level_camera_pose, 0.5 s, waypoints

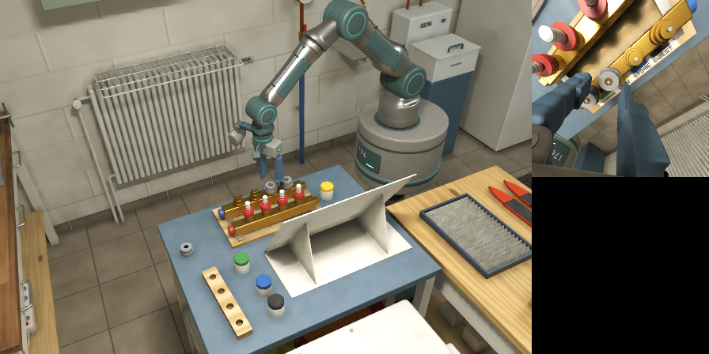R -51 991 1249, 0 100 0, -84 0 55, 45. Base. Camera 1973, -3 63 78, 100 5 0
R487748562500600500416500555045 B500500500

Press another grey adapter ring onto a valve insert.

R483731602501600501406500535045
